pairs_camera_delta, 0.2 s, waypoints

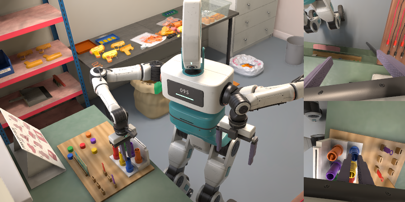R -122 276 1563, 10 81 58, -78 43 -46, 18. L 338 218 1295, 9 80 60, 79 31 -53, 128. Base. Camera 1259, -9 -80 -60

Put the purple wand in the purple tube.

R: position x=-3 y=-7 z=-9 rotation rx=-0.1 ry=+0.0 rz=+0.0 | L: position x=+0 y=+0 z=+0 | base forward=+0 left=+0 turn_left=+0.0
